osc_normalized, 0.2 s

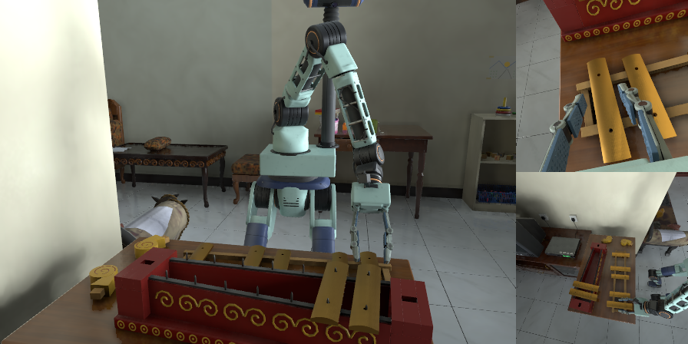R 549 252 778, 69 0 -72, 0 -100 0, 58. Base. Camera 1478 143 1202, -96 -18 -23, -18 98 -1

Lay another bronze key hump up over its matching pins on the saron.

[0.011, 0.000, -0.099, -0.001, -0.004, -0.001, 0.17, 0.000, 0.000, 0.000]
